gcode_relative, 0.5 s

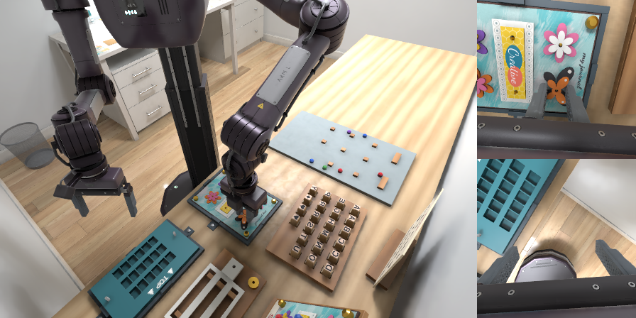R 519 -104 110, 17 -6 -98, -1 -100 6, 110. L 491 228 34, 0 0 -100, 63 78 0, 26. Base. Camera 876 243 646, -69 -4 -72, 0 100 -5

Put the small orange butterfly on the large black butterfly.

T2 G91 G1 X0.1 Y0.2 Z-6.1 A0.0 B0.0 C0.0 S21.0
